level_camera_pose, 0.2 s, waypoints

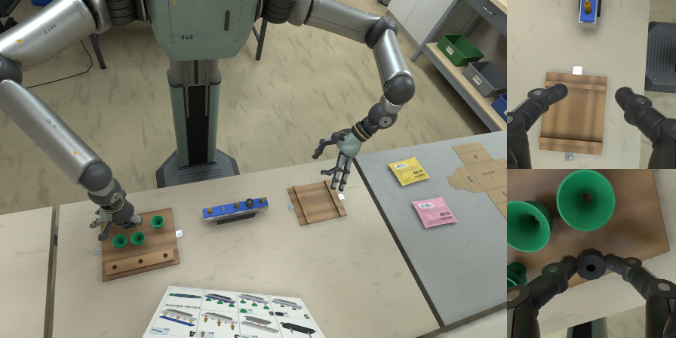R -277 926 333, 0 100 0, -100 0 9, 22, tips 0 -22 144, 23 94 136, 0 18 146, -23 94 136. L 338 738 506, -50 85 -20, -29 5 96, 46, tips 0 32 145, 23 -103 129, 0 -31 147, -23 -102 129. Base. Camera 972, 13 84 53, 99 -15 0
R431731333500600500400500509022t500500500i500500500m500500500r500500500 L584685377450585480471505596046t500500500i500500500m500500500r500500500 B500500500

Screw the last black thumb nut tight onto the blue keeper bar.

R432721334500600500400500509008t500512496i500493504m500482493r500495503 Lt500501500i500501501m500499500
